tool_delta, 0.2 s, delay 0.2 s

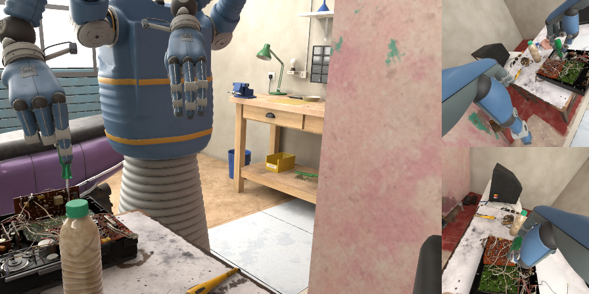R -352 226 807, 18 98 2, 44 -6 -90, 6, tips 26 53 197, 30 99 199, 11 71 102, -18 61 94. L -115 146 1046, 0 100 0, -19 0 98, 154, tips 26 17 196, 37 -167 198, 7 -168 200, -22 -169 194. Camera 464, 1 25 97, 100 -2 0

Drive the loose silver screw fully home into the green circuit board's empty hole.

R500498500518506402494t502510498i501490497m500500500r500500500 L499500500500500500500
